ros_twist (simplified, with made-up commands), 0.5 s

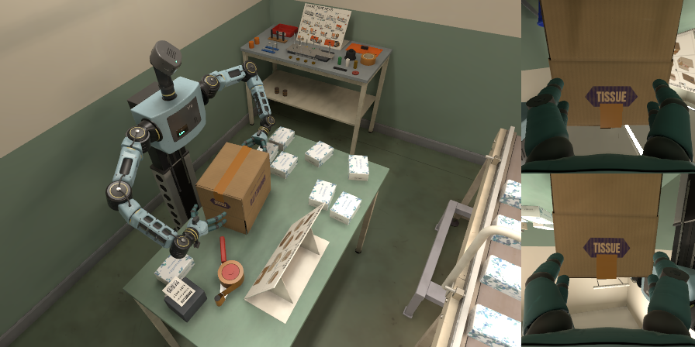R 444 -272 215, -19 94 -29, -98 -21 -2, 112, tips 18 -68 130, 19 68 130, -19 68 130, -19 -68 130. L 356 170 166, 17 -96 -20, 98 18 0, 112, tips 18 68 130, 19 -68 130, -19 -68 130, -19 68 130. Base. Camera 1156 -841 1338, -42 56 -72, 83 55 -6

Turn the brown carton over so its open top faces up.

right_twist: {linear: {x: -0.013, y: 0.049, z: -0.088}, angular: {x: 0.04, y: 0.03, z: -0.03}}
right_gripper: {position: 0.112}
right_thumb: {thumb_x: 0.000, thumb_y: 0.000, thumb_z: 0.000}
right_index: {index_x: 0.000, index_y: 0.000, index_z: 0.000}
right_middle: {middle_x: 0.000, middle_y: 0.000, middle_z: 0.000}
right_ring: {ring_x: 0.000, ring_y: 0.000, ring_z: 0.000}
left_twist: {linear: {x: 0.000, y: 0.000, z: 0.000}, angular: {x: 0.00, y: 0.00, z: 0.00}}
left_gripper: {position: 0.112}
left_thumb: {thumb_x: 0.000, thumb_y: 0.000, thumb_z: 0.000}
left_index: {index_x: 0.000, index_y: 0.000, index_z: 0.000}
left_middle: {middle_x: 0.000, middle_y: 0.000, middle_z: 0.000}
left_ring: {ring_x: 0.000, ring_y: 0.000, ring_z: 0.000}
cmd_vel: {linear: {x: 0.000, y: 0.000}, angular: {z: 0.000}}
